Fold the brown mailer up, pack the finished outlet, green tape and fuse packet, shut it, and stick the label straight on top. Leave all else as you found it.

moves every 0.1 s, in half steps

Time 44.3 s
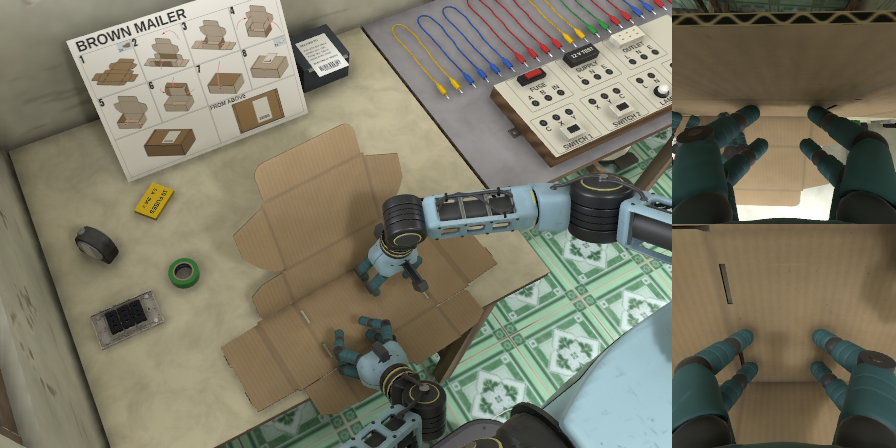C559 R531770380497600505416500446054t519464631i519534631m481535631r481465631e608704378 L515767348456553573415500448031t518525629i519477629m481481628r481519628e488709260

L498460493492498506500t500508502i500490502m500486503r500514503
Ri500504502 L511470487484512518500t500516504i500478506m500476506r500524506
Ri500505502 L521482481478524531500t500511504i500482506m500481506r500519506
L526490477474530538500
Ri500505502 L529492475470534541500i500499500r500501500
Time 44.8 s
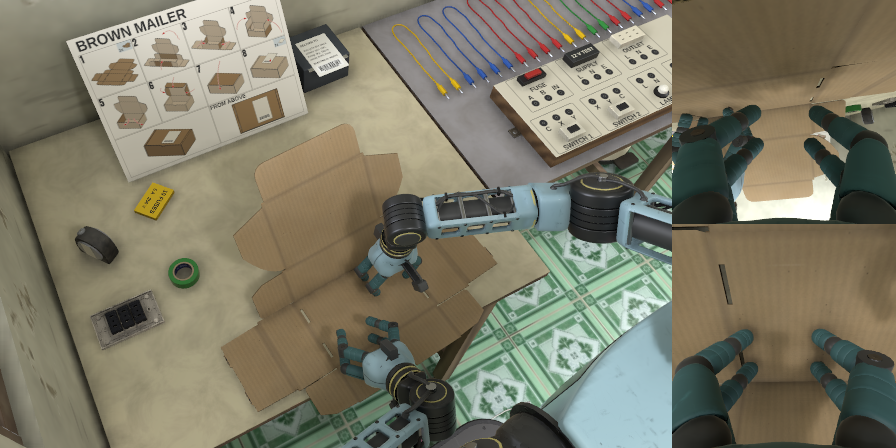C559 R531770380497600505416500446054t519464631i519534631m481535631r481465631e608704379 L517761345455555570411483457043t518530631i519471631m481471631r481529631e487707259

R502520501502500501500i500506501 L529494475470534543500t500499500
Rt499501500 L529494475470534543500
Ri500507501 L529494475470534543500e500500515
L529494474470534541500
L529496474470534541500
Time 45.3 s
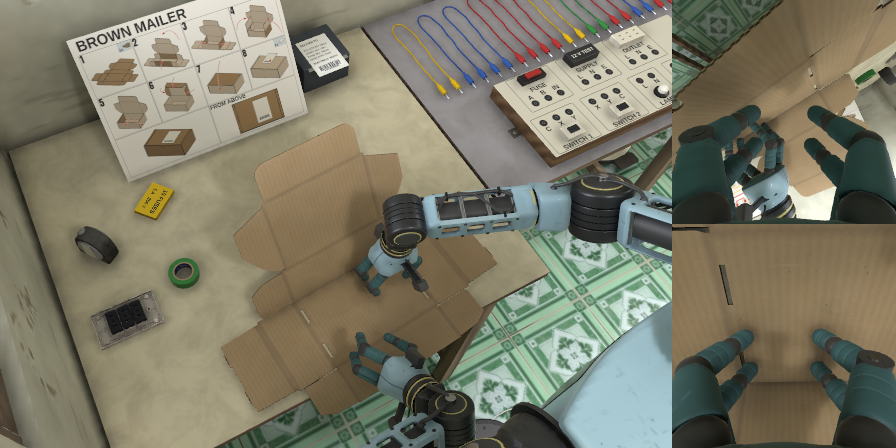C559 R531770380497600505416500446054t518464631i519534631m481535631r481465631e608704378 L523759339455557569415449486043t518529631i519471631m481471631r481529631e487707261

Ri500507501 L529500474470536541500
Rt500501501 L529502475470536541500
Ri500508502 L529504475470536541500t500497499i500504499m500505499r500496499
L529504474470536541500t500489497i500516496m500517495r500484496
L527504473470536541500t500496499i500506499m500506499r500494499
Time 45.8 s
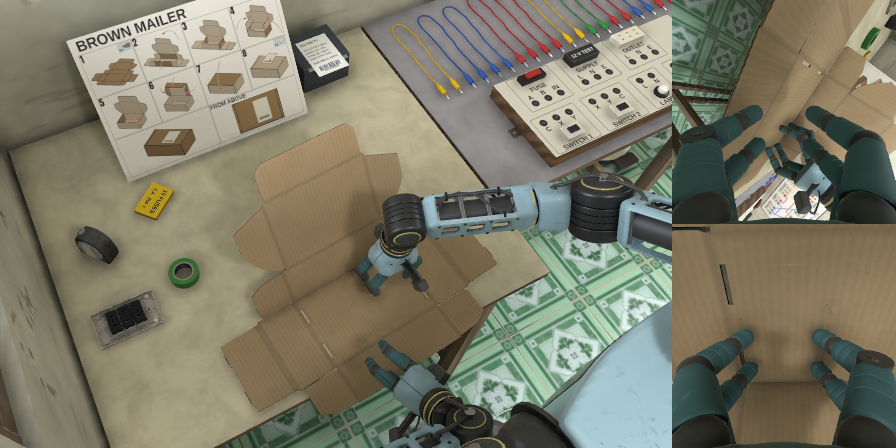C559 R531770380497600505416500446054t519464631i519534631m481535631r481465631e608704378 L529760333456558569435427520034t518525630i519475630m481476630r481524630e487708263

L529504474470536541500t500488497i500518495m500518495r500482495
Ri500509501 L524512476470534537500t500503502i500495502m500494502r500506502e505508525
L519524479468530530500
Rt499501500 L511538487469524518500
L499550496472514504500
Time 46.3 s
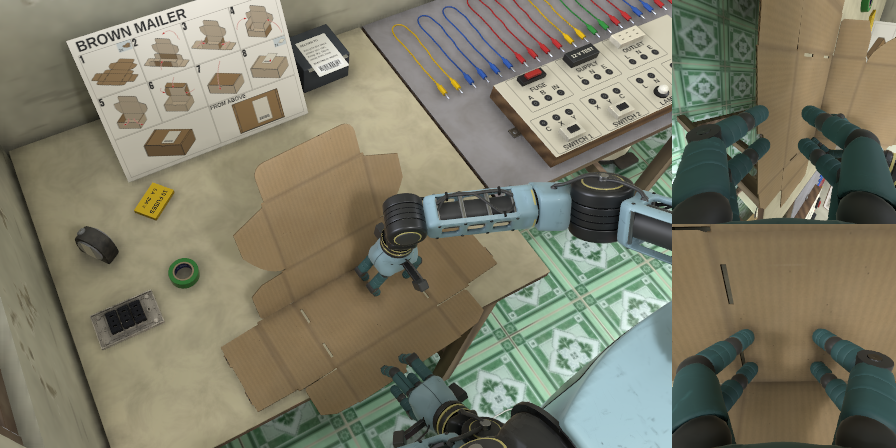C559 R531770380497600505416500446054t519465631i519535631m481535631r481465631e608704378 L534763328457562566462422550031t518525631i519477631m481477631r481524631e488710267

Ri500509501 L492558500475506492500t500501500
L487562502477502487500
Ri500510500 L489550503483500488500i500499500
L492532504
L497514503495500496500
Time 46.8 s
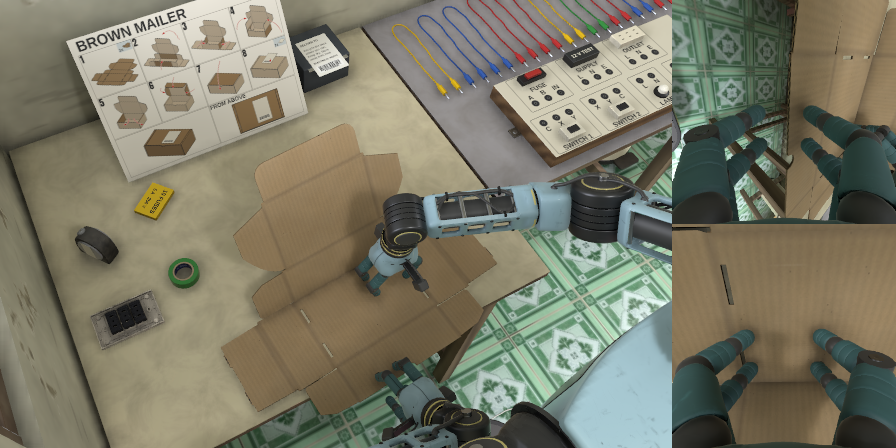C559 R531770380497600505416500446054t518465631i519535631m481535631r481465631e608704378 L533774328463573557460432561034t518525631i519475631m481475631r481526631e487709268

Ri500510501
Rt500499500
hold
L498500499
hold
L493500510502500501500
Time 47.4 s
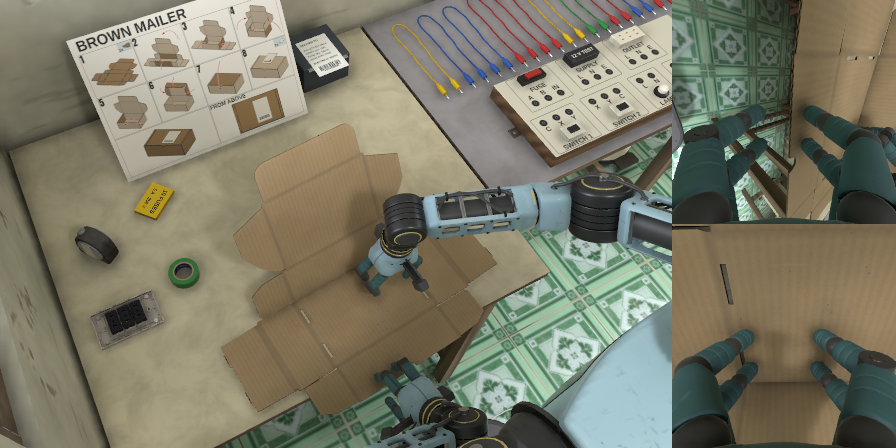C559 R531770380497600505416500446054t519465631i519535631m481535631r481465631e608704378 L533775328464574556459433562035t518525631i519475631m481475631r481526631e487708268

Ri500511501 L483500526504500501500
L474498542505500504500
L468494549507500504500
L473484540t500495500i500505500m500504500r500496500
L484466524
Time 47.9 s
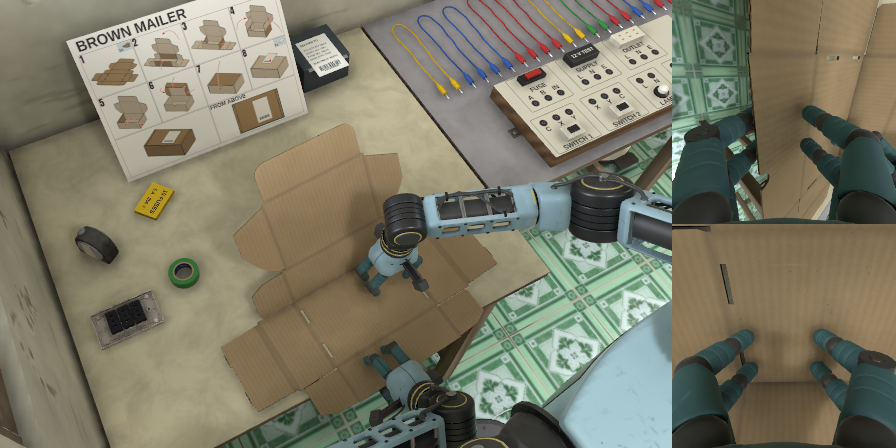C559 R531770380497600505416500446054t519465631i519535631m481535631r481465631e608704378 L528773336462571559460430559030t518523631i519476631m481476631r481524631e486707269

Rt499499501i500512502 L494460506m500504500r500496500
L500462500t500498499i500503499m500503499
L500472500t500495498i500508497m500509497r500493498
L500480500498500499500t500491496i500516494m500517494r500485495
L499484502496500499500t500488495i500521492m500522492r500481492
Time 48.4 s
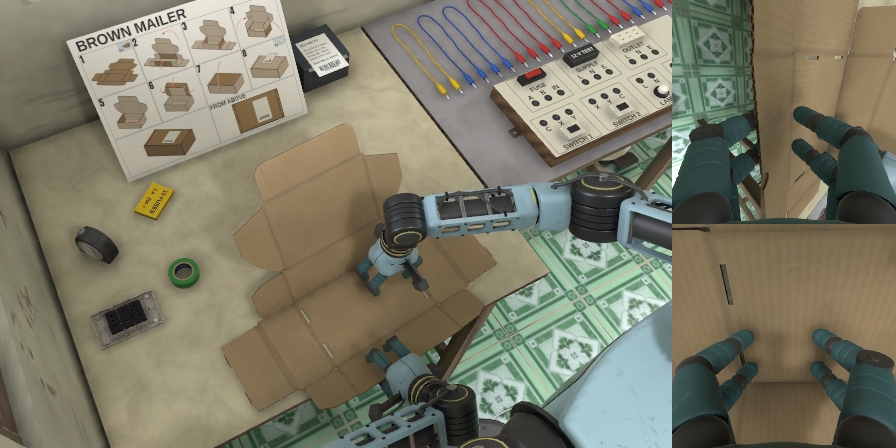C559 R531770380497600505416500446054t519465631i519534631m481535631r481465631e608704378 L527767336462571559461430560014t518514628i519483629m481483629r481513628e485705269

Ri500513501 L499484502495500496500
L499484504493500496500t500495500i500513496m500513496r500493498
L499484504491500495500t500496500i500511496m500512495r500495499
L496486505488500492500i500512495r500493498
Ri500514501 L496486507484500491500t500497499m500512494
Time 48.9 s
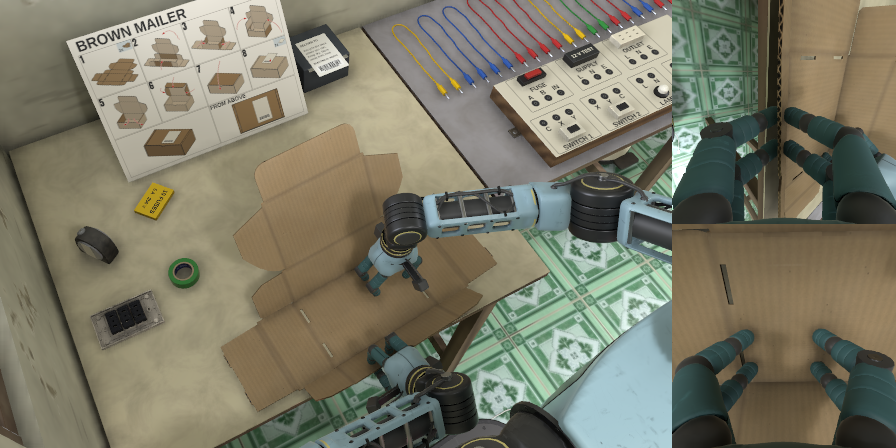C559 R531770380497600505416500446054t519465631i519535631m481535631r481465631e608704378 L527764337465576554458435564000t518507627i519491628m481491628r481506626e484703269

L495486509481500488500r500492496
L494484513478500485500
L492480512474500483500
Ri500515500 L491480514472502481500
L491482514471502480500
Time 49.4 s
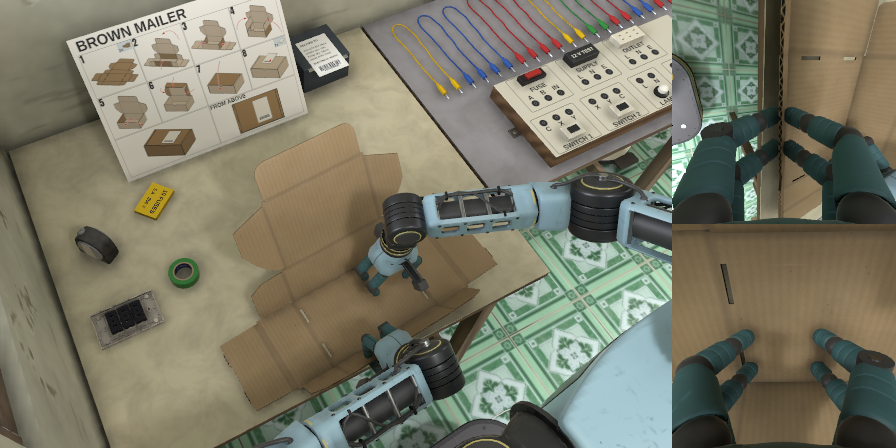C559 R531770380497600505416500446054t519465631i519535631m481535631r481465631e608704379 L525762339474588540452453574000t518507627i519491628m481491628r481506626e481698271

L491484514471502480500e490470524
L493484517471500480500
L492484518471500480500
Rt500498501 L490486518471500480500
L490488518471500480500
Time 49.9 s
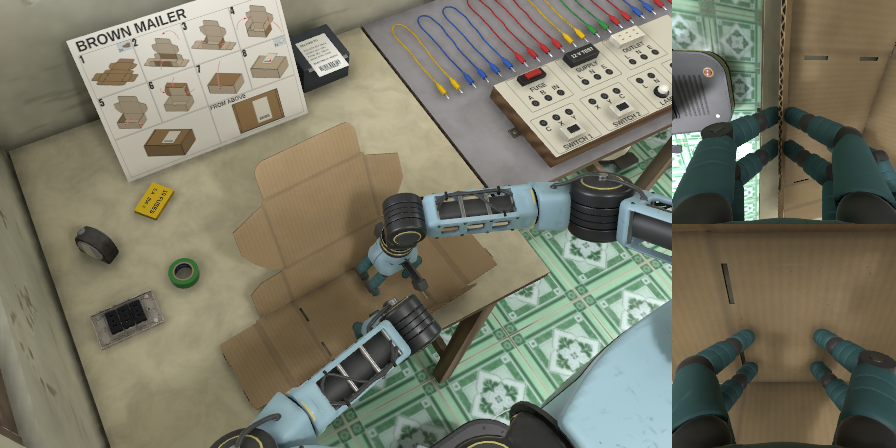C559 R531770380497600505416500446054t519465631i519535631m481535631r481465631e608704379 L523761342488597520447477581000t518507627i519492628m481491628r481506626e479693276

L490490520471500480500
L490492520471500480500
Rt499497500 L489492522470500482500
L489492522470500482500
Ri500514501 L488496524471500480500
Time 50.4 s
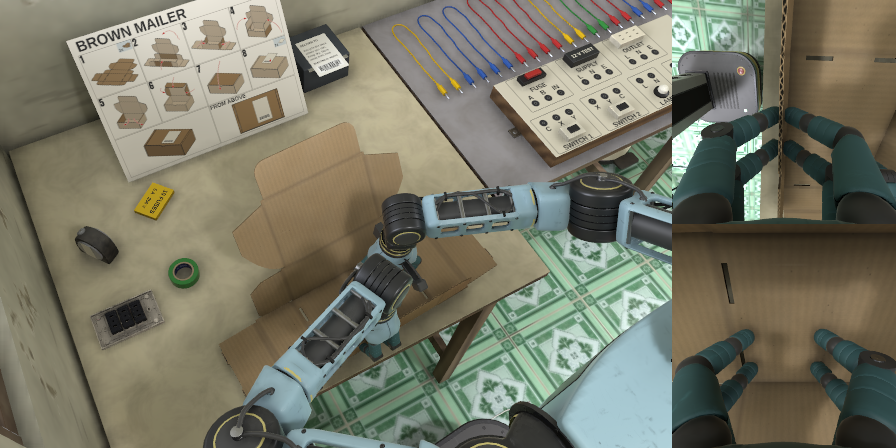C559 R531770380497600505416500446055t519465631i519536631m481535631r481465631e608704378 L521760345501600498445502584000t518507627i519492628m481491628r481506626e480692282

L485498527471500480500
L484502531471500480500
L484504533470500482500
L481510534470500482500
Ri500513501 L481516534471500480500
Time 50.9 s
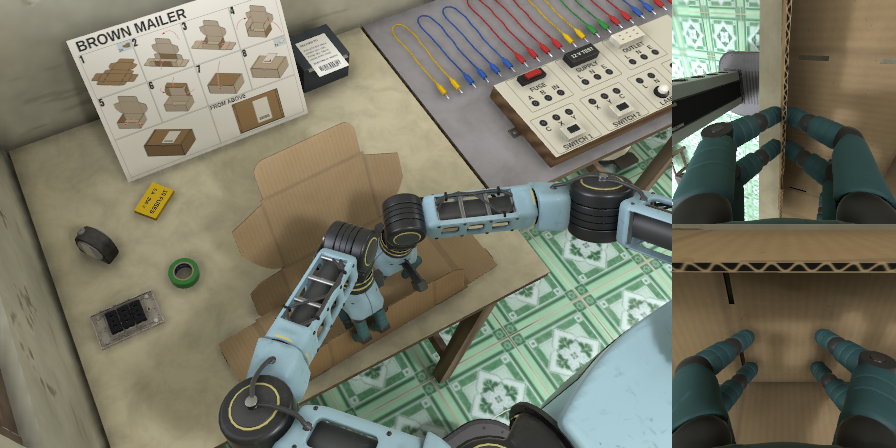C559 R531770380497600505416500446055t518465631i519537631m481535631r481465631e608704378 L518761350516596476448528580000t518507627i519492628m481491628r481506627e483693292

L481522534472500481500
Rt500497501 L484524531474500483500i500510495m500511495r500491495
Ri500512501 L490516520486500491500
Rt500496501 L501502503503500503500
L514488483521500515500m500510495
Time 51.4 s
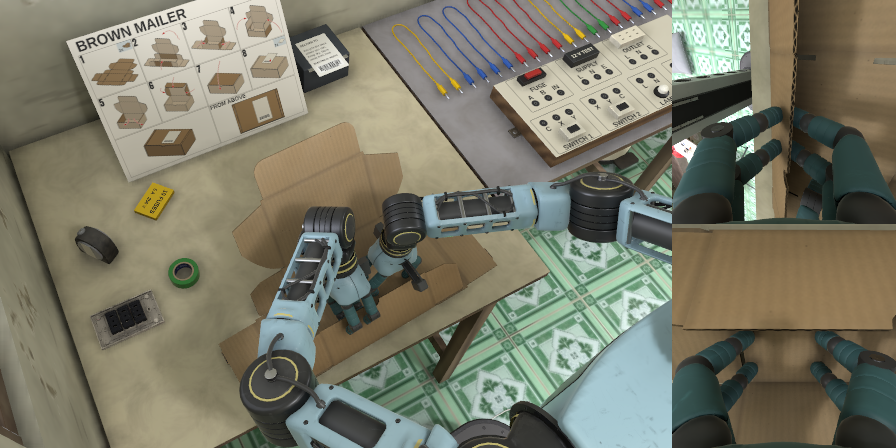C559 R531770380497600505416500446055t519465631i519537631m481535631r481465631e608704378 L516763353523591466450541577000t518507627i519492627m481491628r481507627e489695300

L522476469535500523500t500496498
Ri500511501 L526476462542500528500r500490494
L526484462545500531500
L523490465547500531500i500509496e473484433
L522494469547500529500e479488439
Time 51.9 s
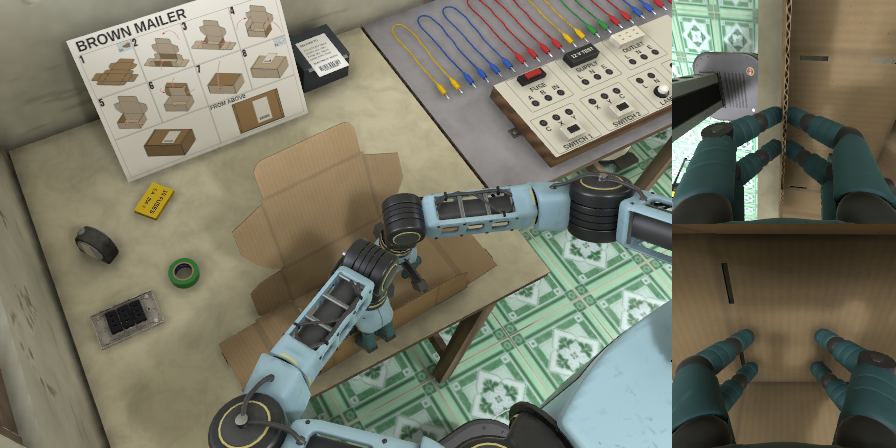C559 R531770380497600505416500446055t519465631i519536631m481535631r481465631e608704378 L520760347502600496445505584000t518507627i519492628m481491628r481506626e481692286

L522496471546500527500e486494445
Ri500511501 L521496473542500526500e492502453
Rt499496500 L519496479533500521500e496504467
hold
Ri500511501 L508494494
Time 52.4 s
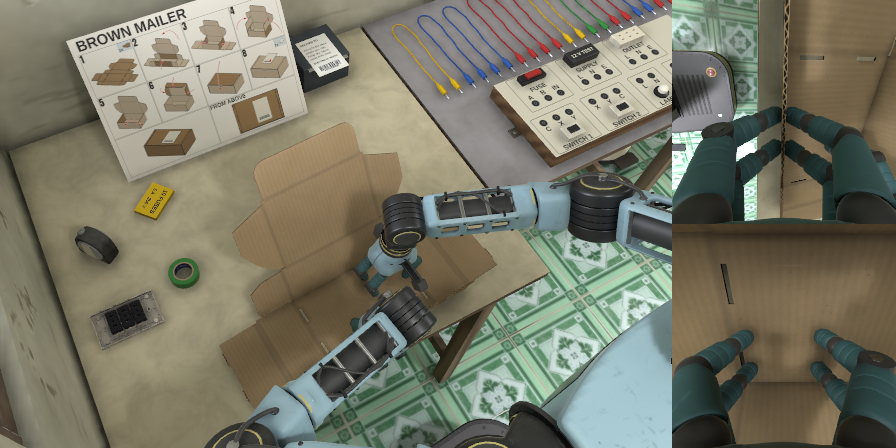C559 R531770380497600505416500446056t518464631i519536631m481535631r481465631e608704379 L523760343487597520447476581000t518507627i519492628m481492628r481506626e479692277

hold
Ri500511501 Lm500509496
hold
L502500501t500497498i500507496m500507497r500492496
Rt500497501i500510501 Lt500499500i500502499m500502499r500497499
Lt500501500i500499500m500499500r500501500
Lt500503500i500497500m500497500r500503500
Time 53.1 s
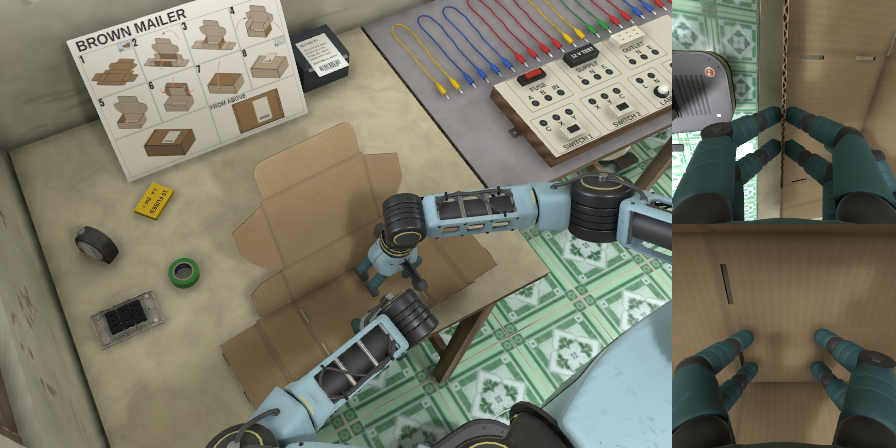C559 R531770380497600505416500446056t518464631i519536631m481535631r481465631e608704378 L523760343487597520447476581001t518508627i519491628m481490628r481507627e479692277

Lt500503500r500503500
hold
R504520499501500503500 L500496500t500506501i500494501m500495501r500506501
R504516501497506510500 L501474496t500509503i500492502m500492502r500509503
R503514503492510520500 L501446496t500509503i500491502m500491502r500510503
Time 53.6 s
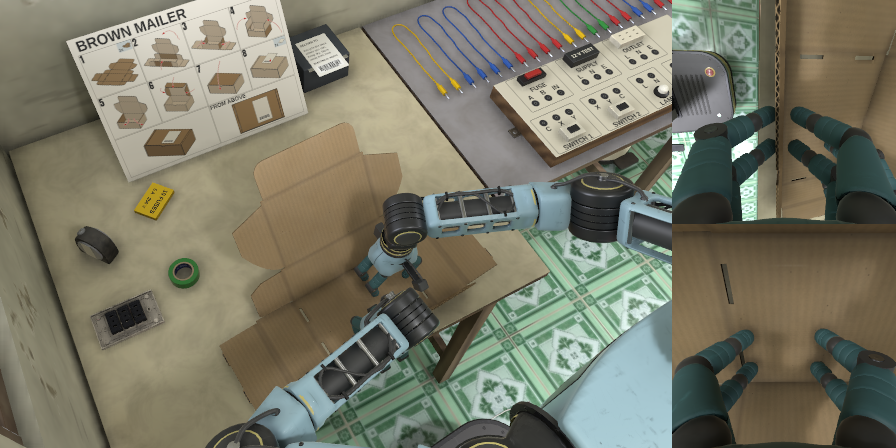C559 R531770380496600504416499446059t518464631i519539632m481535631r481465631e609704379 L523759343487597520447476581014t518515629i519485629m481484629r481513628e479692277

R505510504487514527500 L493418508t500507502r500508503
R506508506483516534500i500495499 L482398526t500508501i500492501m500492501r500509502
R508508507480516536500t501500501i500492499e569524520 L465390546498500499500t500508501i500492501m500492501r500509501
R506508506480516538500i500492499 L454390559
R505508504480516538500t501501501 L447394567t500503500
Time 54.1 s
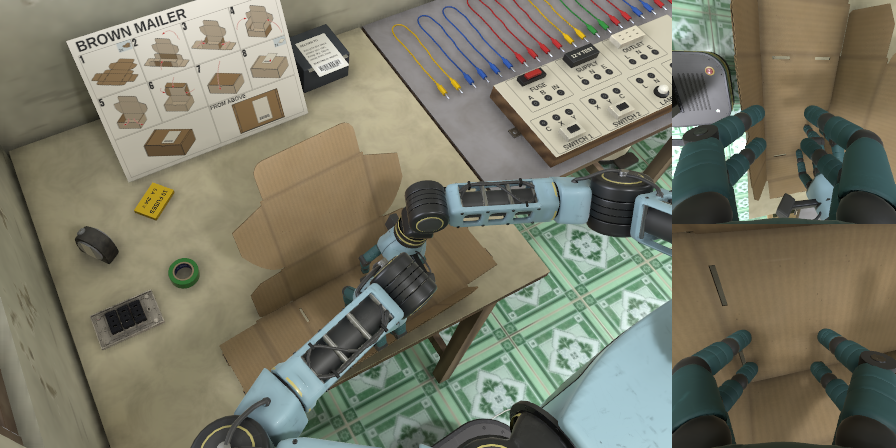C559 R531768382478597496413478457060t519462631i519538631m481535631r481465631e619707383 L518739348487597520447476581037t518527631i519474631m481473631r481526631e477684278

R506508502480518538500 L448396572498500499500t500505500i500494500m500495500r500506500
R506510502482518538500t500502502 L452402579498500499500t500506500i500494500m500494500r500506500
R504510501482518538500i500499500 L459406586499500497500
R502510501482518538500t500502502 L468412595499500497500r500503500
R502510501482516536500 L474418603t500505500i500494500m500494500r500506500
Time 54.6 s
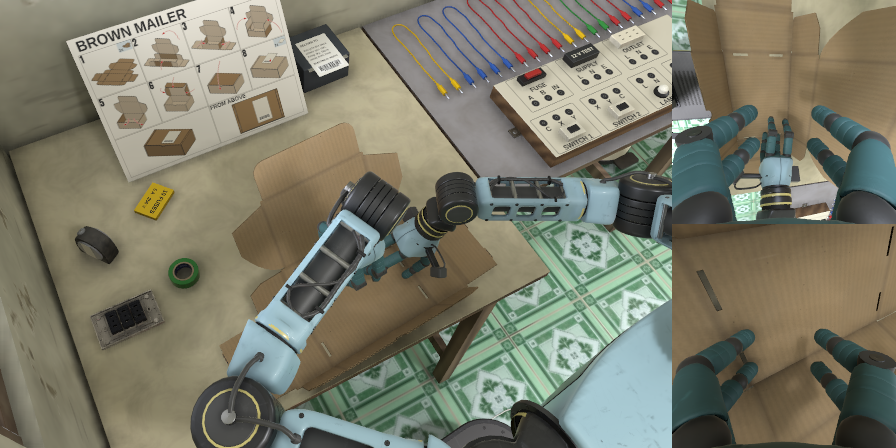C559 R532767383456589487416454471054t519466631i519536631m481535631r481465631e632712384 L509719365489598518447479582050t518533631i519467631m481467631r481532631e478677289

R500510500487512527500 L479424609500500500500t500506500i500494500m500494500r500507500e536458593
L479430613500500500500r500505500
Rt500495501r500498501 L478446617t500502500r500503500
L474462622500500500500t500505500i500494500m500495500r500505500
Rt500494500r500497501 L471482625t500504500i500495500
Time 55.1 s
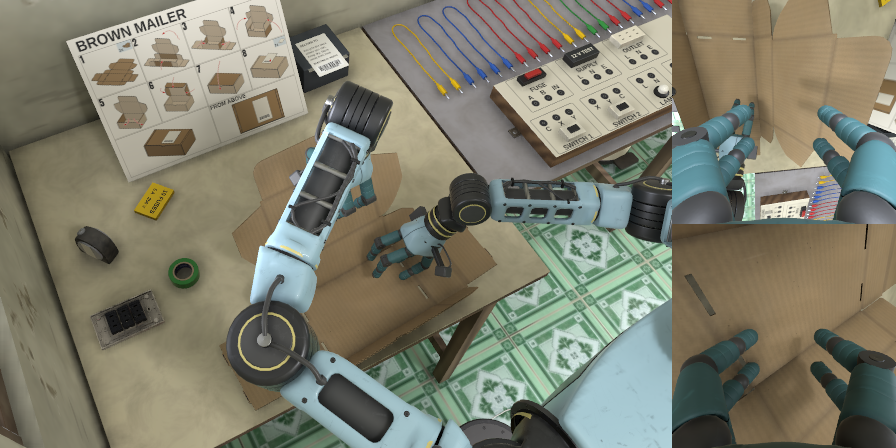C559 R533766383447583486420445478052t519468632i519536631m481535631r481466631e637714383 L504705389490598516447481582063t518540631i519461631m481461631r481539631e488669309

Rt500493500 L469496626r500504500
Rt500493500r500496501 L471506613
Rt500493500 L474506590503498503500
Rt500492500 L483506555
Rr500495501 L489504528
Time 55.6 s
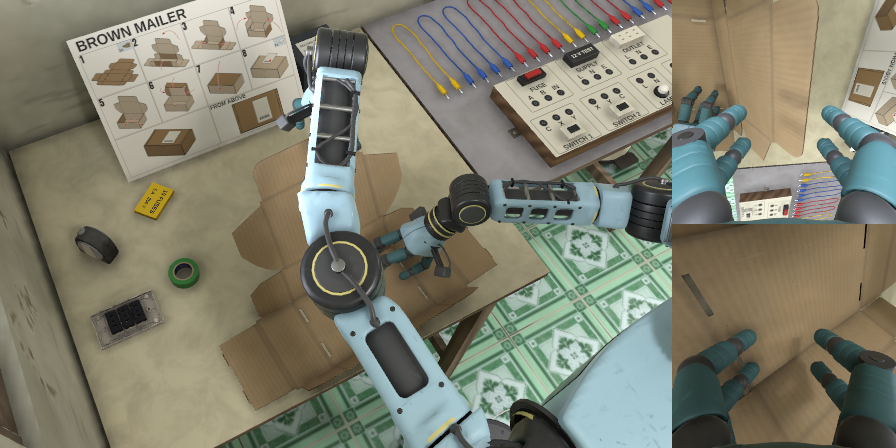C559 R532766383446583486420444478053t519467631i519536631m481535631r481466631e637714383 L499705411491598515446482582069t518543631i519457631m481458631r481543631e507664327

Rt500491501
Rr500494501
Rt500491501
hold
Rt500491501r500494501
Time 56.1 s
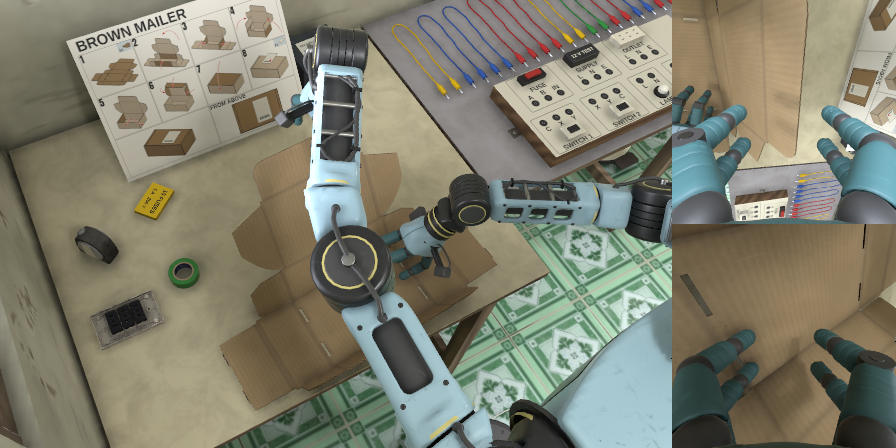C559 R532766383446583486420444478054t519466631i519536631m481535631r481465631e637714383 L499705412490598517446481582069t518543631i519457631m481458631r481543631e509664328

Rt500490500
L499502497
Rr500494501
Rr500494501
Rt500490501
Rr500494501
hold
Rt500489500
L492512498500502500500t500497500i500505500m500504500r500495500
Rr500494501 L481534494t500491499i500514499m500514499r500486499
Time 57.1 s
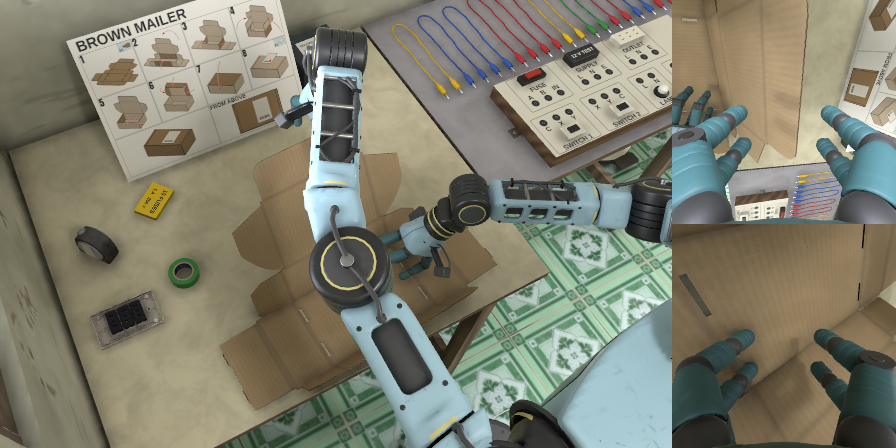C559 R532766383446583486420444478055t519465631i519536631m481535631r481465631e637714383 L498706412490598517446480582065t518541631i519460631m481459631r481541631e508664328

L477556493498504499500t500496500i500507500m500507500r500493500
L481570494t500501500i500497500m500498500r500502500
L491572495
Rr500494501 L497568497
L502550494m500497500
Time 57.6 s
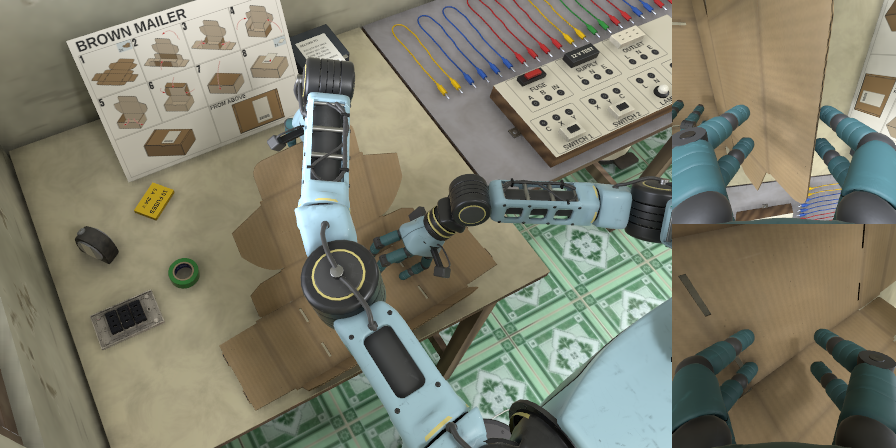C559 R532766383446583486420444478055t519465631i519536631m481535631r481465631e637714383 L495720411490598516448481583064t518540631i519460631m481461631r481539631e506671326

Rt500489500 L506526487i500499500
L510504482t500497500i500505500m500505500r500495500
L513494477t500488499i500518498m500518498r500482498e472498483
L513490477t500496500i500507500m500506500r500493500
L514488475498500499500t500486498i500521496m500520496r500480496
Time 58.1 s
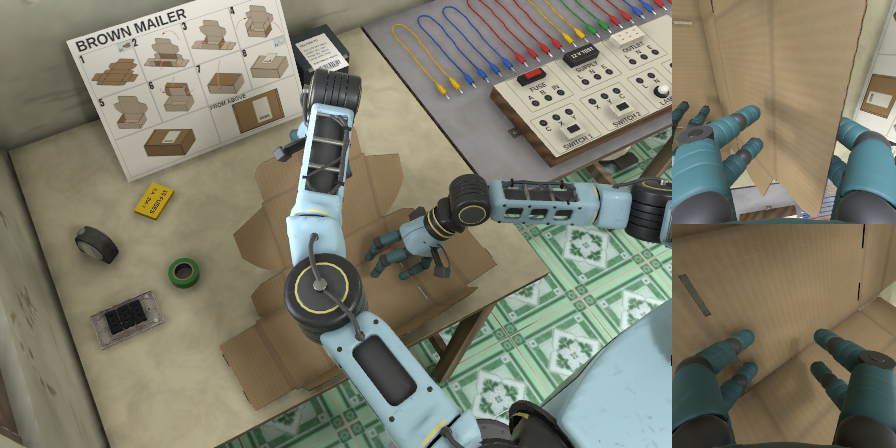C559 R532766383446583486420444478055t519465631i519536631m481535631r481464631e637714383 L498721408490598516448481583046t518533631i519470630m481470631r481529630e501673323

Rt499488501 L515488473t500498500i500502500m500502500r500498500
L515488473i500497501m500497501r500503501
L517488472497500497500r500508502
Rr500494501 L517488472
L515486471t500498500i500504500m500504500r500496500
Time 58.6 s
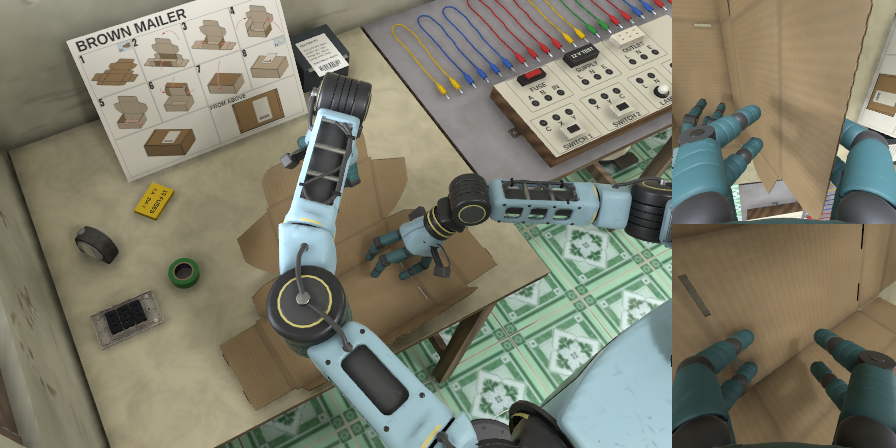C559 R532766383446583486420444478055t518464631i519536631m481535631r481464631e637714383 L501718402491598515448482583043t518530631i519470631m481470631r481530631e497672319

L517486472t500489498i500518496m500518496r500482496
Rt500489500 L515488471498500499500t500480495i500531489m500531489r500469489
L517488472t500476491i500535483m500535483r500465483
L515490473t500484495i500522490m500522490r500478490
L517490474500500500500t500510505i500484507m500484507r500513505
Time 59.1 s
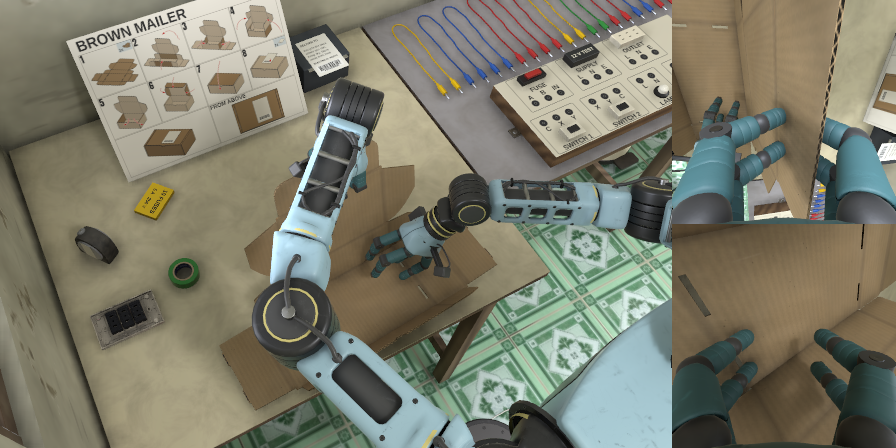C559 R532766383446583486420444478055t518464631i519536631m481535631r481464631e637714383 L505716396491599515447483583000t518510626i519494625m481494625r481509626e493673315

L517490474502500501500t500513507i500480508m500480508r500515506
L517492472503500503500t500514506i500478508m500478508r500516506
Rt500489499 L517494474505500504500t500501501i500499501m500499501r500501501
L517494474505500504500t500488496i500519494m500519494r500482495
L517496474506500502500t500478490i500535484m500535484r500467485
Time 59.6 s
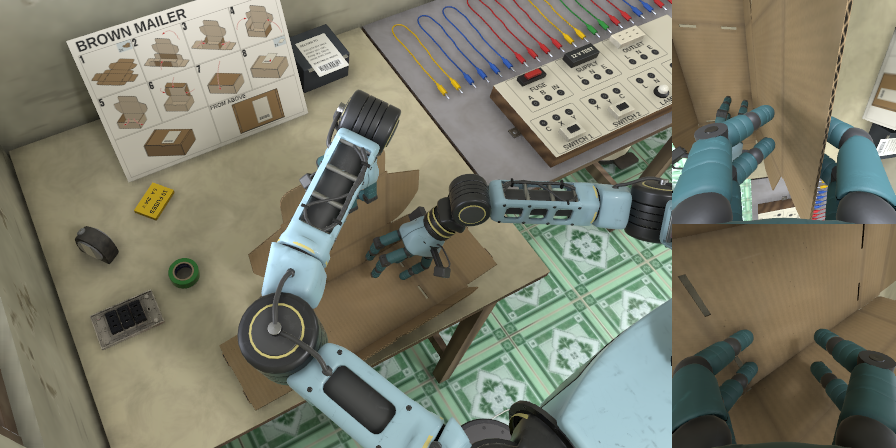C559 R532766383446583486420444478056t519464631i519536631m481535631r481464631e637714383 L508714391488598518448478582009t518514630i519489629m481488629r481513629e489673311

Rt500489500r500494500 L517496474506502502500t500475487i500536478m500536478r500464478
L514496475505500504500t500483491i500526483m500526483r500473482
L513494477505500504500t500485493i500524485m500524485
L513494479r500473482
L512494481504500501500
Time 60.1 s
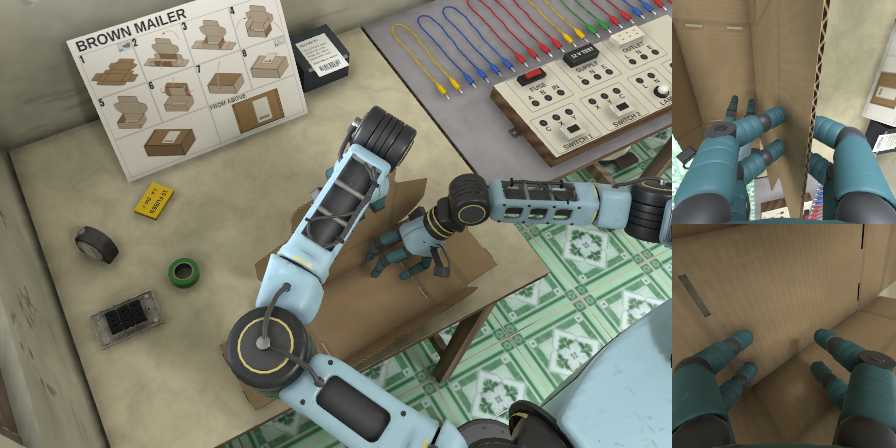C559 R532766383446583486420444478056t519464631i519536631m481535631r481464631e637714383 L511714386486597522448474582000t518509627i519495627m481495627r481508628e486674307

Rt500490501 L510494482i500524484m500524484
L509494484
Rr500495501 L508494488502502501500
L505494491
L502496494
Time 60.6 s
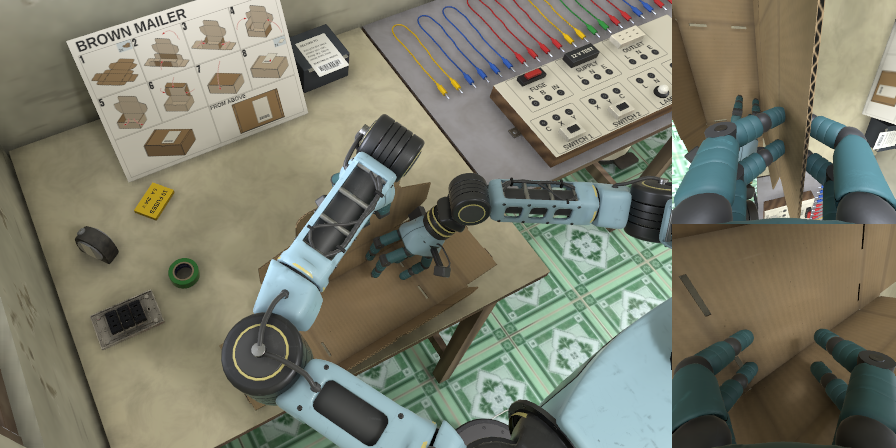C559 R532766383446583485420444478056t519464631i519536631m481535631r481465631e637714383 L513713384486596523449473581000t518508627i519495627m481495627r481508628e485674305

L501498496500500500500
Rt500490501 L501502498
L501506498
L500508500
Rr500494500 L500508500
hold
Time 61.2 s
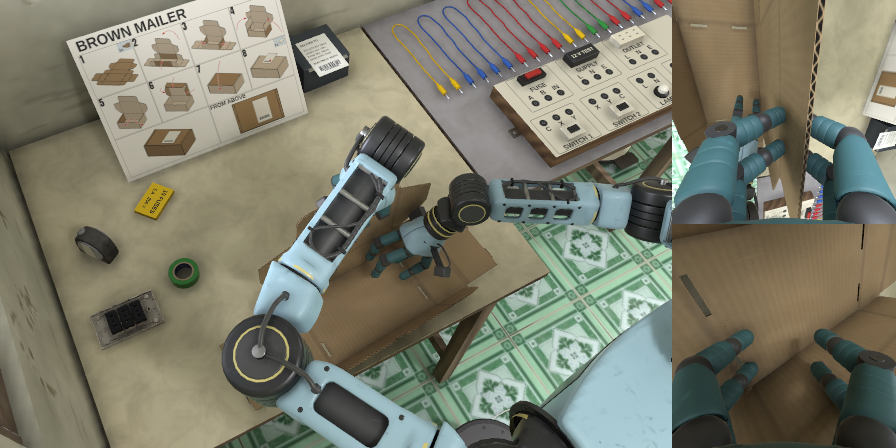C559 R532766383446583485420444478055t518464631i519536631m481535631r481465631e637714383 L513714383485596523448473581000t518508627i519495627m481495627r481508628e485674305

hold
R503500499 L501510498
R508488500499502504500t500500501i500495500m500495500r500502500 L501510496
R528484505498502508500t500504500r500504500 L504512495
R548486507498504514500t500504499r500505500 L504512493
R560490508497504518500t500505499r500505500
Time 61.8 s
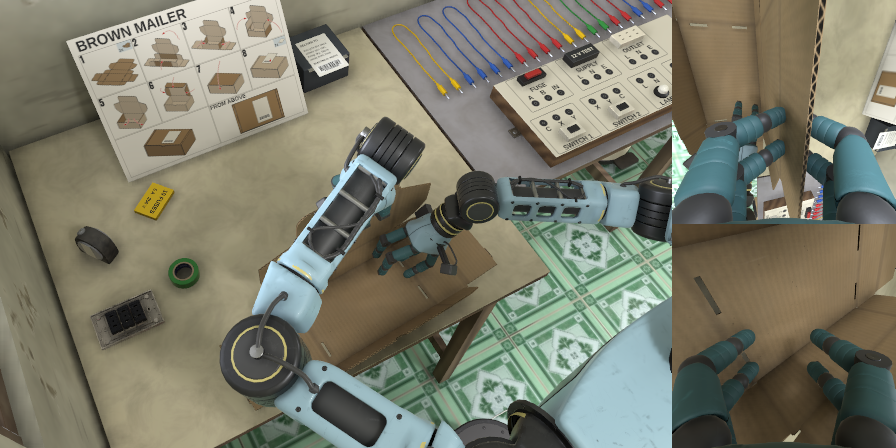C559 R535764384443581485422441479049t518466632i519532631m481531631r481466631e643714383 L513714383486596523448472581000t518509627i519496627m481495627r481508628e485674304

R564494510497504518500t500504499i500493499m500493499r500506499
R563496513497504518500t500512498i500481496m500481496r500518496
R560498517497504518500t500505500i500495500m500496500r500505500
R557500520497504518500t500502500i500497500m500498500r500503500
R553500525497504518500t500509498i500488497m500488497r500512497 L501512498
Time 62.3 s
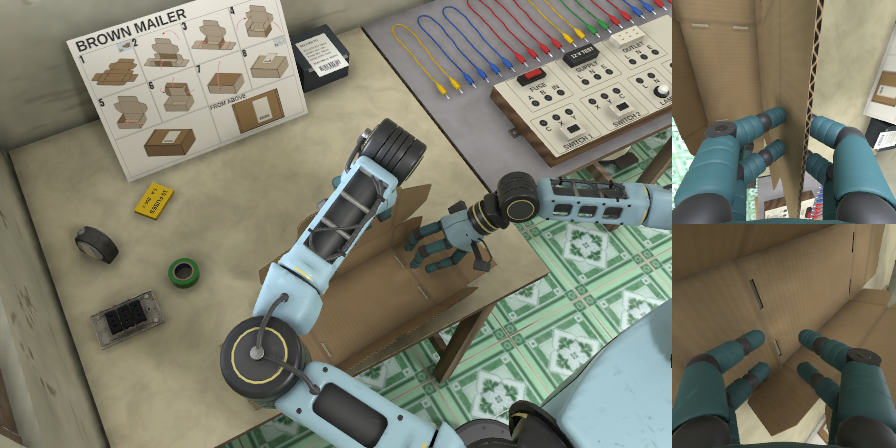C559 R548763387433573485429431483031t518474630i519522630m481522630r481477630e660713382 L513714383485596523448472581000t518508627i519496627m481495627r481508628e485674304

R547502531497504518500t500504501i500499501m500499501r500503501
R542504538497504518500t500503501
R536504547497504518500t500504500i500495499m500495499r500506499
R531506554497504518500t500504501i500497501m500497501r500503501
R526506556497504518500t500504501
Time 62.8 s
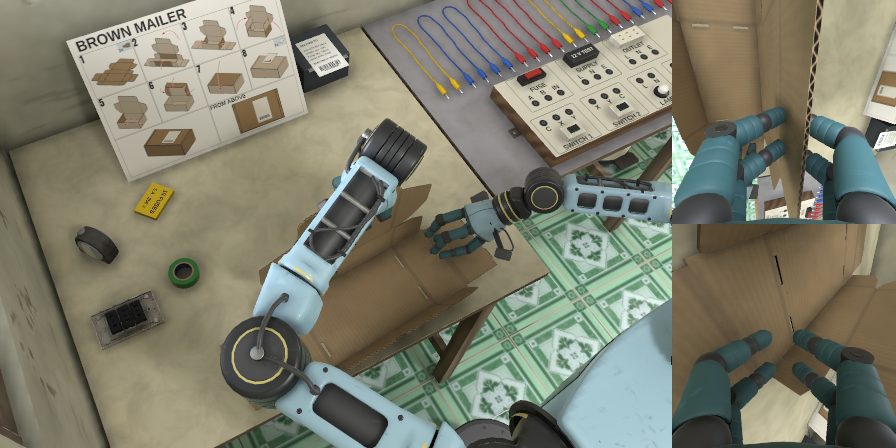C559 R557763395424563486438422487016t518482631i519515630m481515630r481485630e669711379 L513714383485596523448472581000t518508627i519496627m481495627r481508628e485674304

R524506558497504518500t500505498i500494498m500494498r500507498
R518504558497506518500t500502499i500499500m500499500r500501500
R510504555497506518500t500505501i500497501m500497501r500504501
R498504552497504518500t500502501r500502501e480518492
R488502551497504518500t500504501i500497501m500497501r500503501e468520494
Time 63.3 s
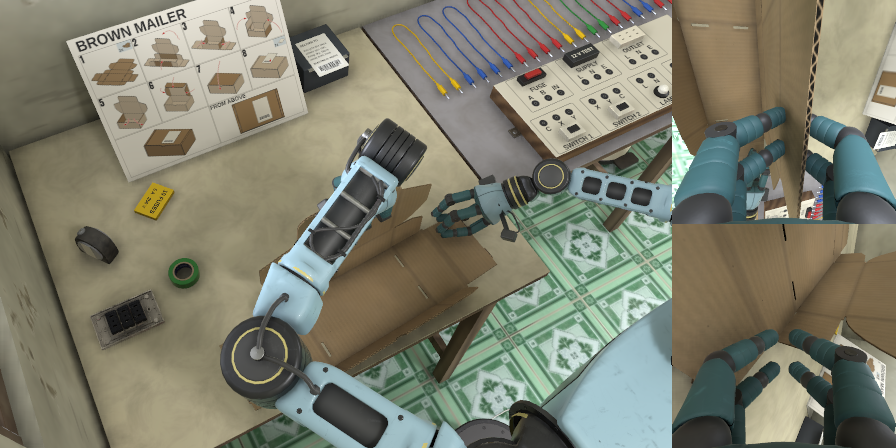C559 R560764407416552486448415491008t518488631i519512631m481512631r481489631e669713377 L513714383485596523448472581000t518508627i519496627m481495627r481508628e485674304

R477500547498504518500t500505500i500495500m500495500r500505500e457522497
R467500546497504518500t500505500i500494500m500495500r500505500
R460498546497506518500t500506500i500495500m500495500r500505500
R455498538497504518500t500504498i500495498m500495498r500505498
R451500510498504512500t500511495i500484492m500483492r500516492
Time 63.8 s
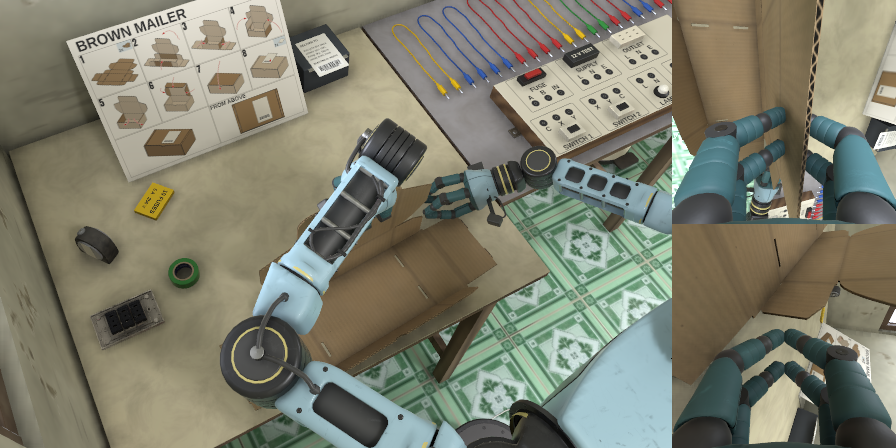C559 R553764417409540487460409495000t518494632i519507632m481507631r481494631e658718377 L513714383485596523448472581000t518508627i519496627m481495627r481508628e485674304

R448502479t500506497i500490496m500491496r500509496
R456504453t500504499i500494498m500495498r500505498
R470504440t500503499i500495498
R496502434r500505498
R516500429m500495498e549500484
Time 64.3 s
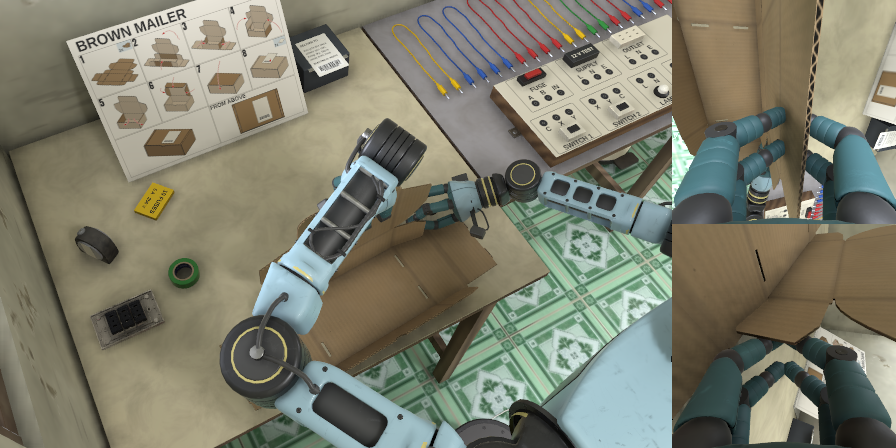C559 R545764409408538488462408495000t518494631i519507631m481506631r481494631e656721374 L513714383485596523448472581000t518508627i519496627m481495627r481508628e485674304

R519498426
R507498423t500510494i500484491m500484491r500516491
R487498422t500519489i500472482m500473482r500528482
R468498427t500523485i500465474m500466474r500534474
R451498436t500523485m500466475
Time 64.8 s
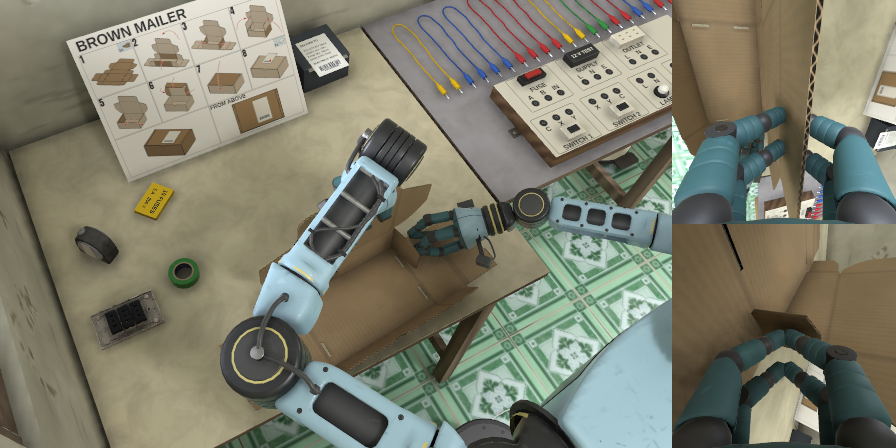C559 R545764394408538488462408495000t518496630i519505631m481505630r481495630e663721371 L513714383485596523448472581000t518508627i519496627m481495627r481508628e485674304

R441498448t500523486
R436500463
R443500476t500520488i500470478m500470479r500530479e453504510
R460500487t500513492i500478485m500479486r500522486e465502510
R478498495t500507496i500487492m500488493r500513492
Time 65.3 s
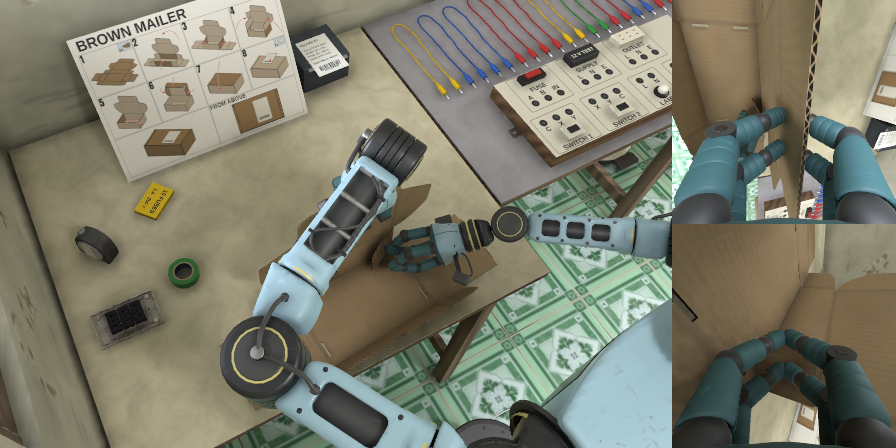C559 R534764386408538488463407495000t518496630i519506631m481505630r481495630e655722373 L513714383485596523448472581000t518508627i519496627m481495627r481508628e485674304

Rt500500499i500497498m500498498r500503498
Rt500499500i500498499m500499499r500501499
Ri500498499m500499499
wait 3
R501500498
hold
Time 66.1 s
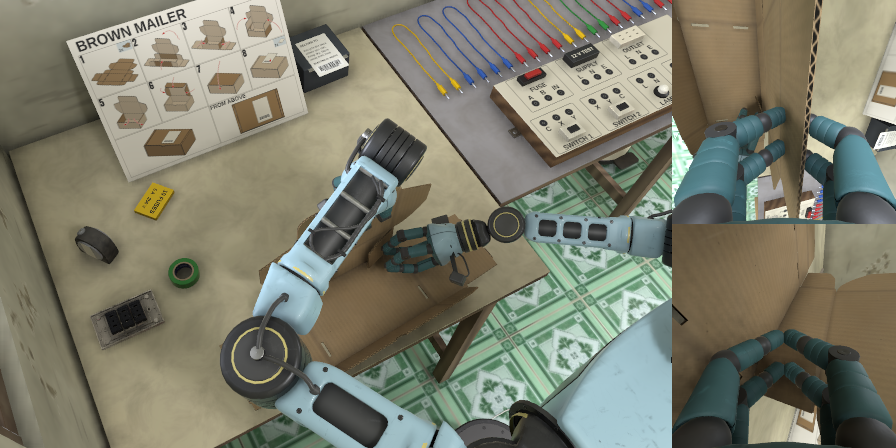C559 R533764386408538488462407495000t518493630i519507630m481507630r481493630e654722373 L513714383485596523448472581000t518508627i519496627m481495627r481508628e485674304

hold
hold
R504500501t500502499
R528504511 L499512502
R557508520 L497512503
